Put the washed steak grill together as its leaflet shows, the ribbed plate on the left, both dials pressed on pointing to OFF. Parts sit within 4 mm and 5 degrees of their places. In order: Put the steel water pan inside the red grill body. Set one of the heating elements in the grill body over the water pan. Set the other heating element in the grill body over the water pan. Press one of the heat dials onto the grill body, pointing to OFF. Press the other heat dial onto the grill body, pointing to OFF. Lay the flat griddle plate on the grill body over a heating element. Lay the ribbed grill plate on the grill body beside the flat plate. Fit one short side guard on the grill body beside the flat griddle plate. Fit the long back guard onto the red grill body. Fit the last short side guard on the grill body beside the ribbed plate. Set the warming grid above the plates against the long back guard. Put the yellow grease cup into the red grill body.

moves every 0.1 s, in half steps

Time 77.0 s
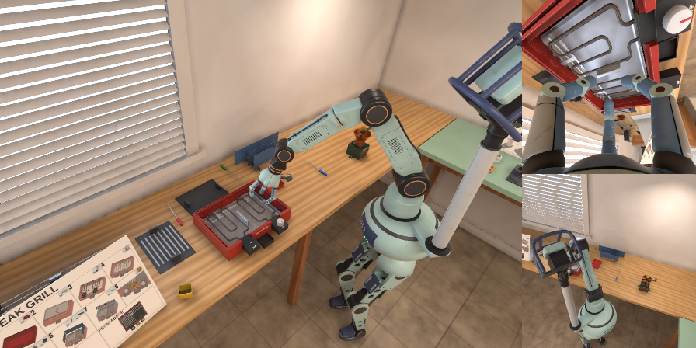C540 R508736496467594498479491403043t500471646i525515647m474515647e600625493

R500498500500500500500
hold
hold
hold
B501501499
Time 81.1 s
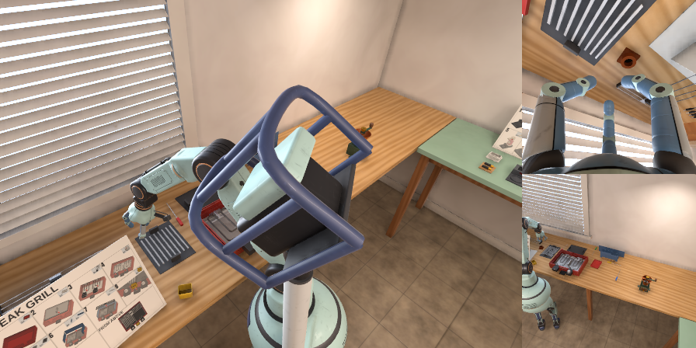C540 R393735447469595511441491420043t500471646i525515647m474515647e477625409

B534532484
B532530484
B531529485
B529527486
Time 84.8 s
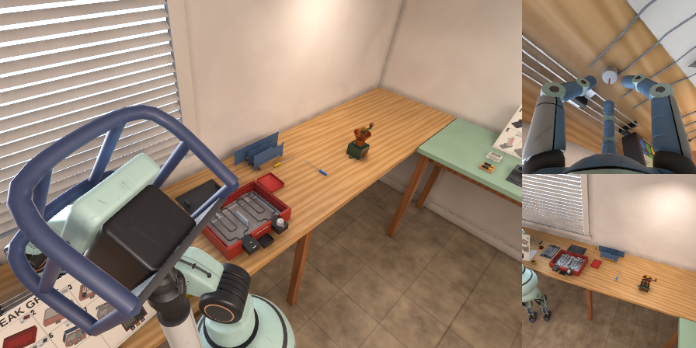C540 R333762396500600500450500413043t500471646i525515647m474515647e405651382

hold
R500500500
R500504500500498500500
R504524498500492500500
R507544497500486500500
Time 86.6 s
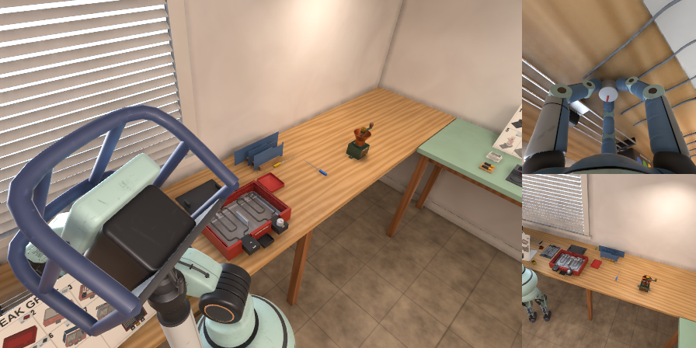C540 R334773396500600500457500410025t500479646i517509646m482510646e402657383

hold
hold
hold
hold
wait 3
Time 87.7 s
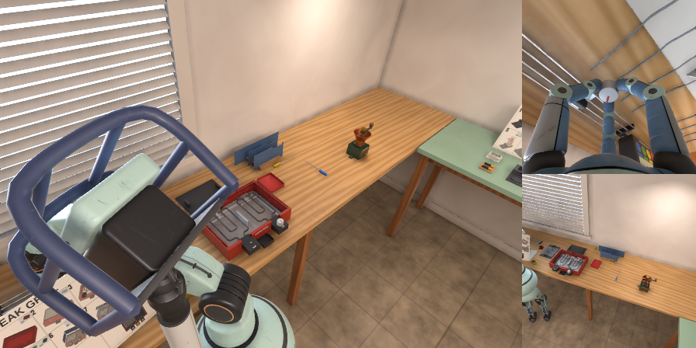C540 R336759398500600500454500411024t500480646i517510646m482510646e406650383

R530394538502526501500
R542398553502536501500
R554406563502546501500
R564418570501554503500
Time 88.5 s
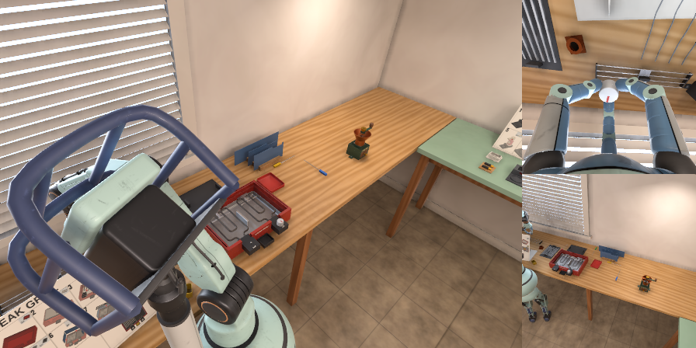C540 R363726424493600505404495472024t500480646i517510646m482510646e434623388

R578476545501566513500
R581484540500566514500t500510495i487492493
R585492534499566513500
R588498530497566512500
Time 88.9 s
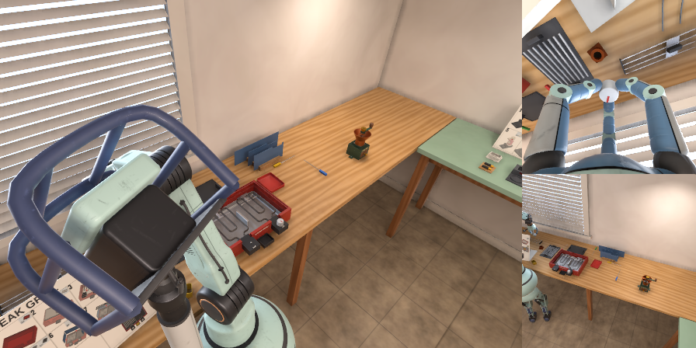C540 R381723433486598510404484522024t500480645i517510646m482510646e449615386

R590502530495566511500
R596506531496568509500
R603508533494568506500
R609510534493568503500
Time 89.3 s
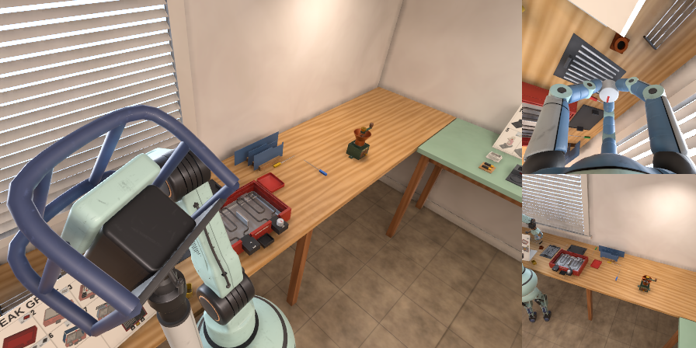C540 R402724440485598513429480568024t500480645i517510646m482510646e460611383

R614512538494566498500
R615514539494566494500
R618514535494566491500
R619514534494566491500
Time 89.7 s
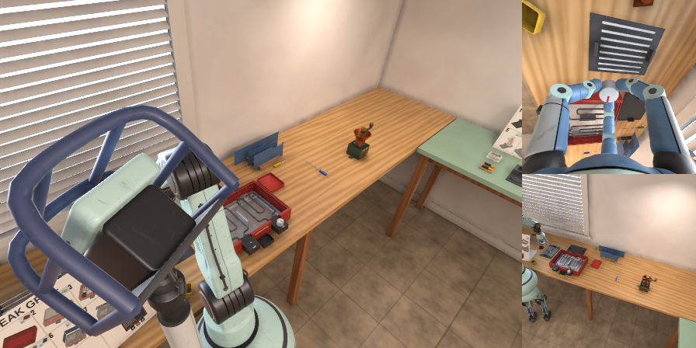C540 R428727448495599513471486595024t500480645i517510646m482510646e466609383

R623516531495568492500
R621516526494566494500
R618518519495566497500i487493494m513491493
R617518514496568500500
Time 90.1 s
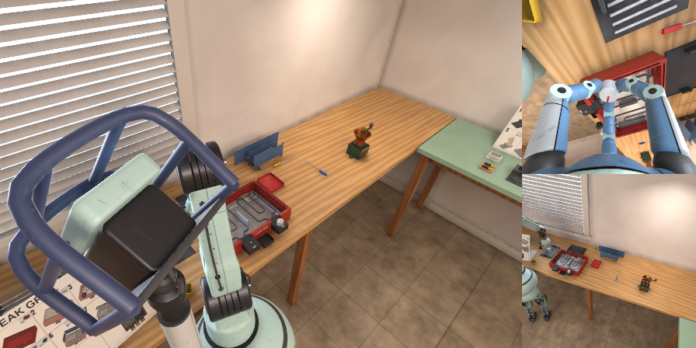C540 R455731453502600510521490597024t500480645i517510646m482510646e470609385

R613518509494568501500
R612520503494568501500
R610522502495568504500
R610522499495568504500
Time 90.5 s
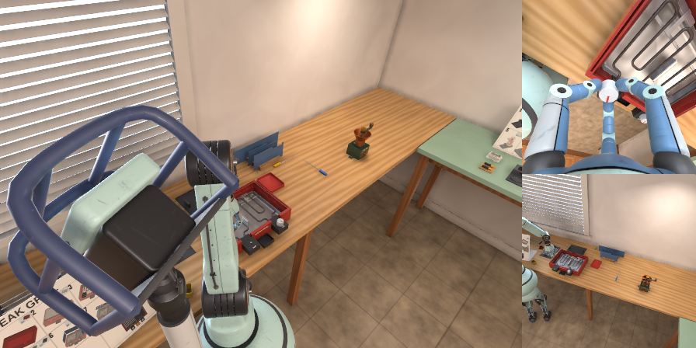C540 R480736454502600504568496573024t500480645i516510646m482509646e476610390

R602526497494564506500
R591530495494558506500
R570534495493544503500
R544534498494528501500
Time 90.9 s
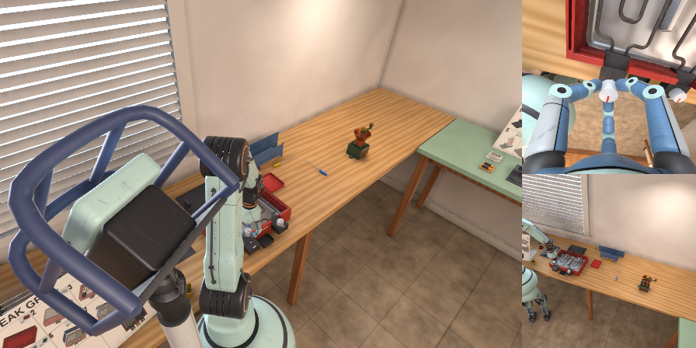C540 R497742452498600499591502542024t500480645i516510646m482509646e483612398

R522522500498514499500
hold
hold
hold
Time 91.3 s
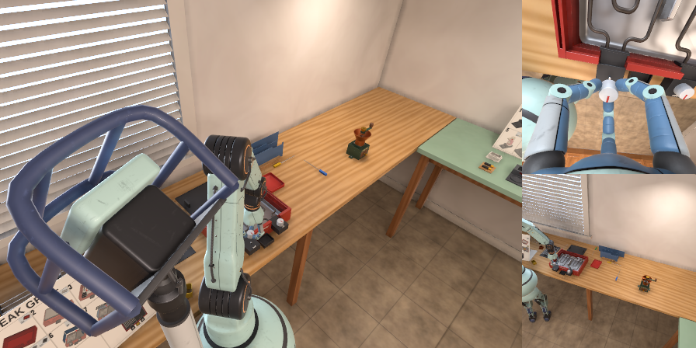C540 R499744452499600499592502539024t500480645i516510646m482509646e484613401

R503518499
R506538499503500499500
R503540499
R501534498i488492494m514493493
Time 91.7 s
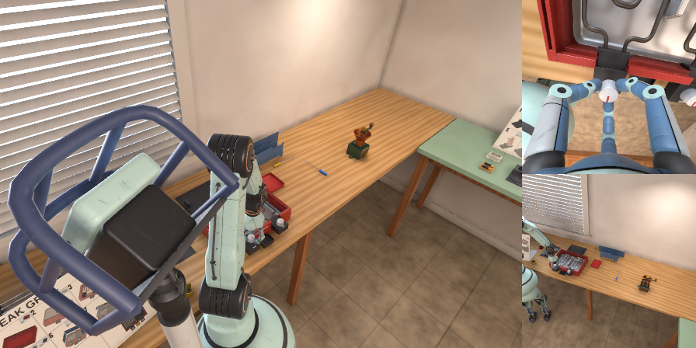C540 R499751452499600500592501539024t500480645i516510646m482509646e485615405

R500528500
R500520500
R500510500
hold
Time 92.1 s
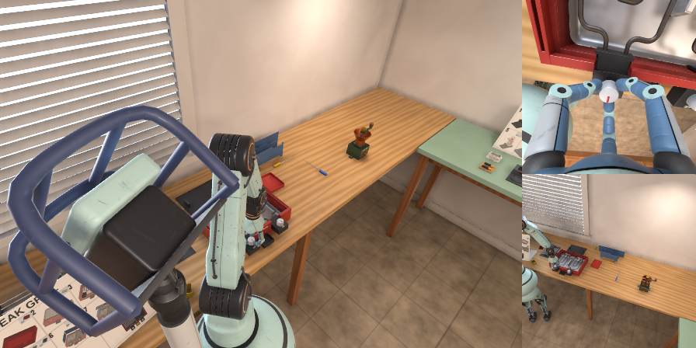C540 R500754452499600500592501539024t500480645i517510646m482510646e486617409

hold
R499482502
R500460500
R499452497504500500500
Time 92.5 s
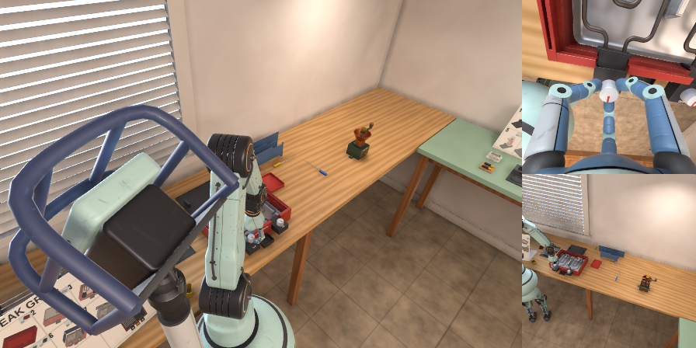C540 R499749452499600500592501539024t500480645i517510646m482510646e485615405

R499454497506500502500
R498472499
hold
hold
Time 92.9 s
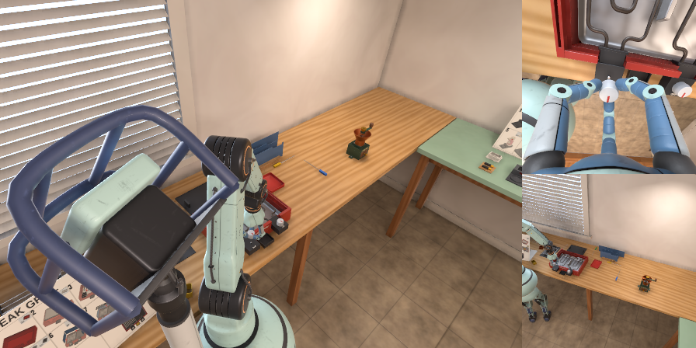C540 R499744452498600503592500539024t500480645i517510646m482510646e484612399

hold
R501520498499504502500
R503538499497506501500
R502542501
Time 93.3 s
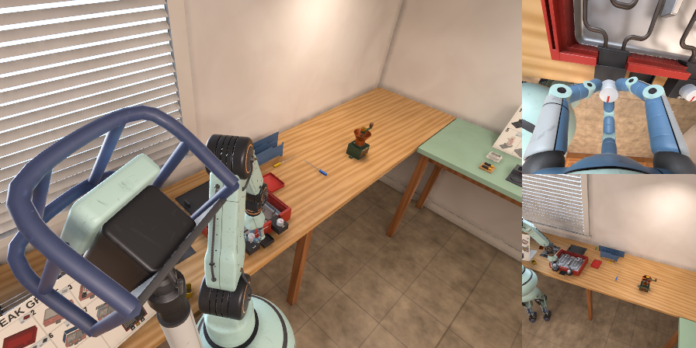C540 R500749452498600501593501536024t500480645i517510646m482510646e485614403

R499536502500502500500
R500526500i487493494m513491494
R501520498
hold
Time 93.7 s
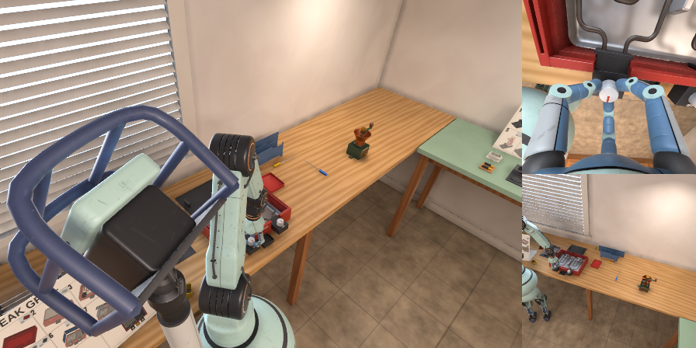C540 R500754452498600501593501536024t500480645i517510646m482510646e487617409

hold
hold
R500500500500496500500
R499500502500494500500
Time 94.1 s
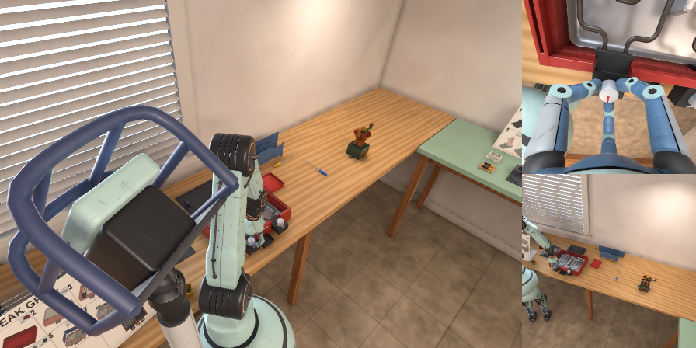C540 R500755452498600501593501537024t500480645i517510646m482510646e487617409

hold
R500500500
hold
hold
Rt500505498i494496497m507496497
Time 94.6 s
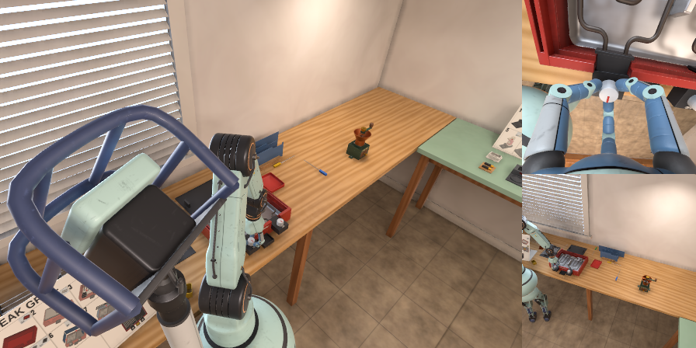C540 R500755452498600501592501538024t500480645i516510646m482510646e487617409

Rt500499500i499500500m501500500
Rt500498500i502501500m498501500
Rt500496500i503502500m497502500
hold
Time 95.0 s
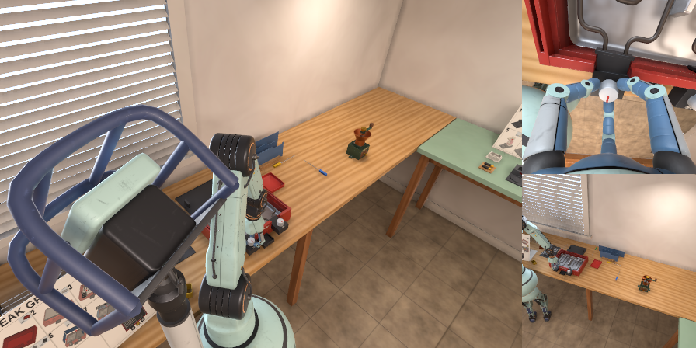C540 R500755452498600501592501538029t500477646i518511646m479511647e487617409

Rt500499500
Rt500499500i503501500m499501500
Rt500499501i503501500m499501500
Rt500498501m499501500
hold
R500494500
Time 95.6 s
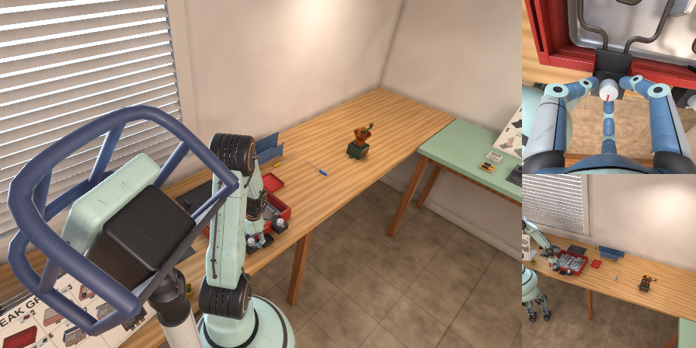C540 R499755452498600501592501538036t500474646i522513646m477513647e487617409

R500484500498500499500
R500478500
R500480500497500498500
R500486500
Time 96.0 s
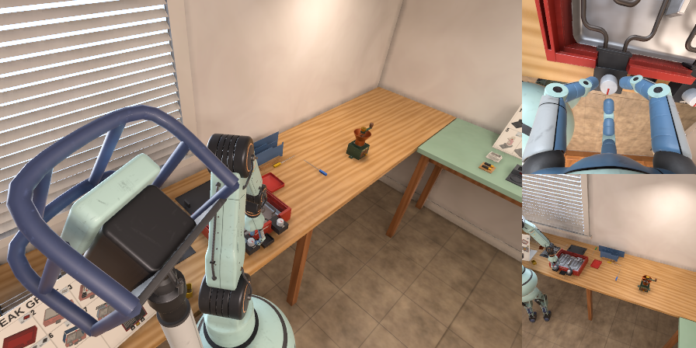C540 R500751452499600500592501538036t500474646i523513646m477513647e486615406

R500494500
hold
hold
Rt500505500i496498500m504498500
R500500500501500498500
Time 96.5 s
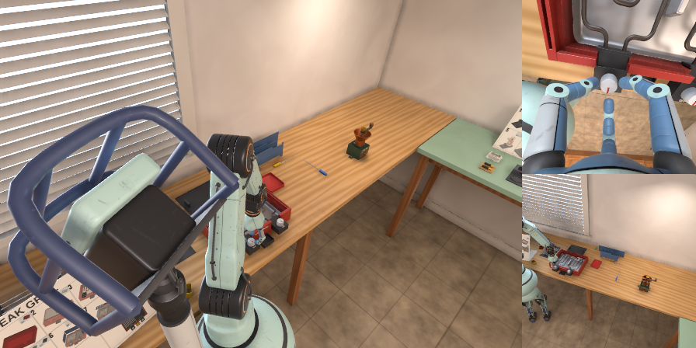C540 R500750452499600500592501538032t500476647i521512646m479512647e485615405

Rt500505500i496498500m504498500
Rt500505500i496498500m505498500
Rt500505500i496498500m504498500
Rt500505500i496498500m504497500
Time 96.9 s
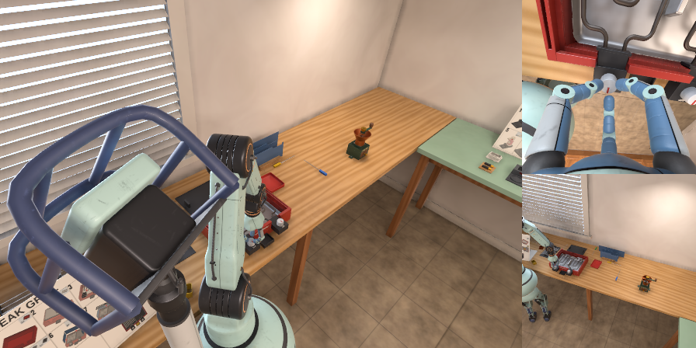C540 R500750452500600500592500538021t500483647i516510646m484510647e485615405

R500498500t500505500i496497500m504497500
Rt500505500i496497500m505497500
Rt500505500i496497500m505498500
R500502500t500505500i496498500m505498500
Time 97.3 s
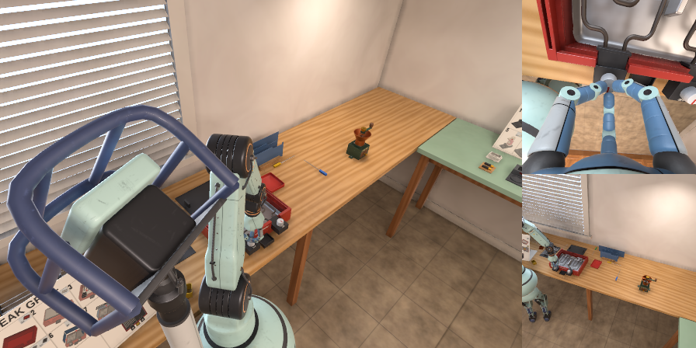C540 R500750452500600500592500538009t500489647i512507647m489506647e485615405

R500506500t500505500i496498500m505497500
R500510500t500505500i496498500m505497500
R500512500t500505500i496497500m505497500
R500514500i496497500
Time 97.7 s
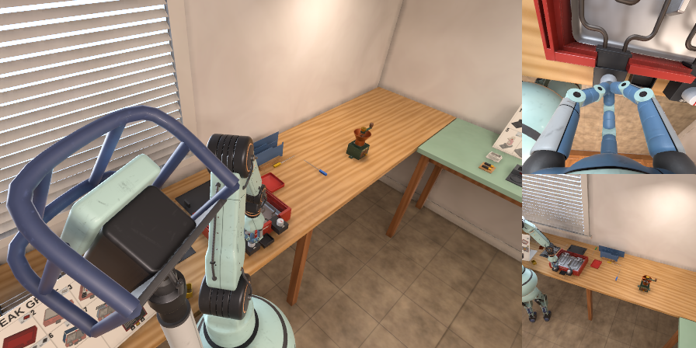C540 R500751452500600500592500538000t500494647i508505647m492505648e485615406

R499518502i496497500
R499520502t500513492i484490489m518489488
Rt500525483i471482475m531482473
Rt500533474i463478461m539477459
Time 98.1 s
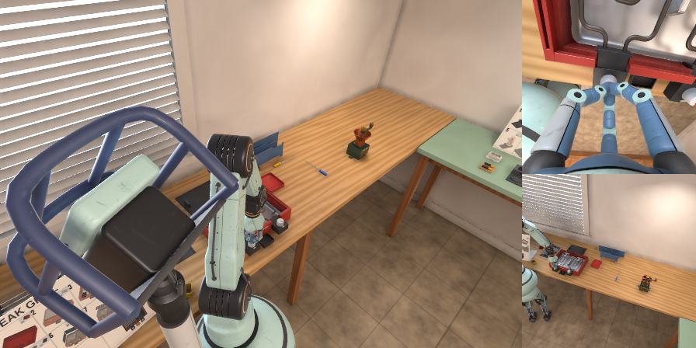C540 R500751452500600500592500538000t500496646i505505646m494504647e486616406

hold
R499518502t500531476i465478463
R499514502t500530477i466478464m537478462
R499492502t500518486i476484477m526484476
R493468507503498499500t500494497i500498495m501498494
R472462525511494498500t500476501i519509501m482509500
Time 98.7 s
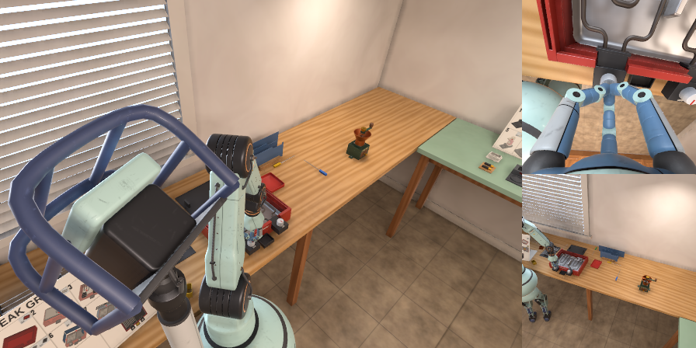C540 R499748453500600501592499539000t500494645i505504645m494503645e485614403

R446472546521490497500t500477502i521511502m480512501
R425486566525488497500t500482502
R413494580525486497500
R408496584522486500500i503502500
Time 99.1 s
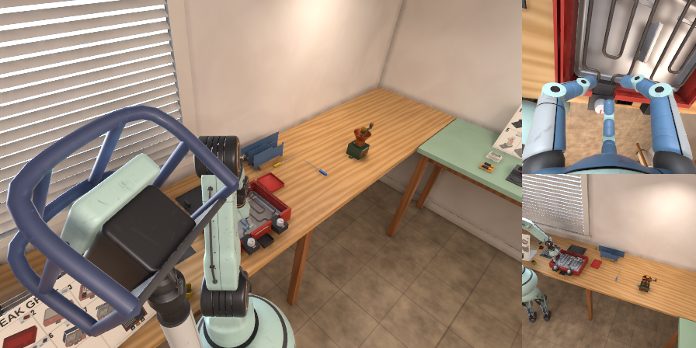C540 R484744466502598518588490546042t500471646i525514647m475514646e478614402

R404496583518486502500
R402498582515486503500
R402500582511484502500
R404504583508484503500
